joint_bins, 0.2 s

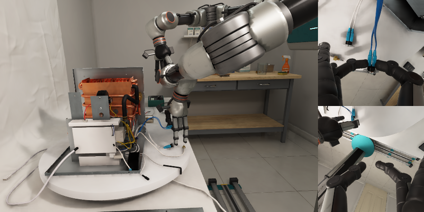R joints 89 34 -97 90 109 -83 111, 589 -180 356, -28 19 -94, 50 -81 -31, 18, tips 0 -19 145, 23 100 131, 0 17 147, -23 100 131. L joints 63 14 -93 74 -120 53 13, 565 -36 155, 25 -27 -93, 54 -76 37, 10, tips 0 16 128, 23 -83 143, 0 -12 130, -23 -79 145. Torso joints 890. Base. Camera 475 794 475, 16 -95 -26, -99 -16 -3

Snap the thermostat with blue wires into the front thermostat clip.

124 117 129 121 125 131 132 36 128 128 128 128 128 128 128 128 128 128 128 128 124 143 132 151 104 108 147 0 128 128 128 128 127 128 128 128 128 128 129 128 128 128 128 128
